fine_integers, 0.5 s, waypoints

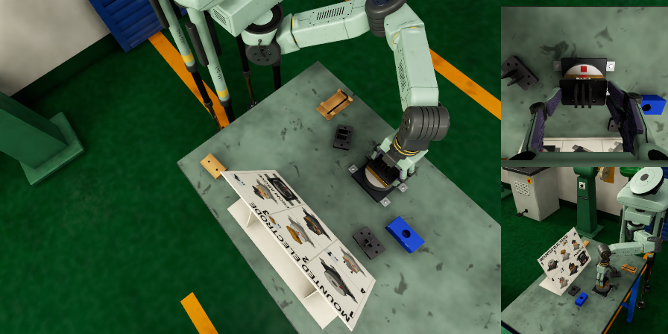R 758 -31 102, -1 0 -100, 100 -7 -1, 76. Base. Camera 809 -443 949, -34 15 -93, 65 75 -12
75808,-3111,10226,-22991,-21356,138,7586,0,0,0

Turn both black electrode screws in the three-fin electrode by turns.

75592,-2034,10105,-23057,-21352,-12,7446,31,32,15
